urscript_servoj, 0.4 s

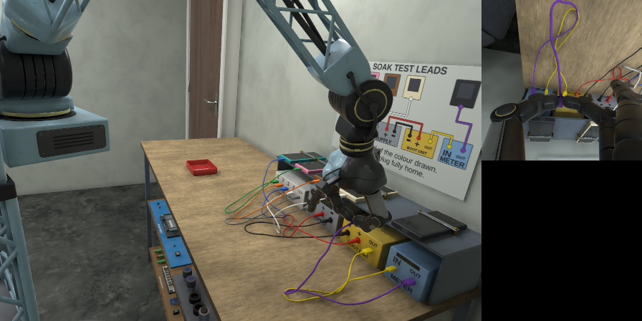R joints 90 51 40 98 -30 33 -114, 466 -622 174, 29 -2 -96, 26 96 5, 4, tips 0 -16 158, 30 97 176, 0 11 161, -30 95 176. Torso joints 620. Base. Camera -140 -821 489, 71 63 -32, 68 -73 7
servoj([1.5718, 0.8948, 0.7030, 1.7064, -0.5242, 0.5771, -1.9970])
rq_move(248)
set_thumb([0.000, -0.016, 0.158])
set_index([0.030, 0.097, 0.176])
set_middle([0.000, 0.011, 0.161])
set_ring([-0.030, 0.095, 0.176])
set_torso([0.620])
set_base([0.000, 0.000, 0.0000])

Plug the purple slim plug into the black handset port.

servoj([1.4439, 0.9766, 0.6217, 1.5194, -0.5190, 0.6046, -1.8875])
rq_move(255)
set_thumb([0.000, -0.004, 0.150])
set_middle([0.000, -0.007, 0.149])
set_ring([-0.030, 0.096, 0.176])
set_base([0.000, 0.000, -0.0002])
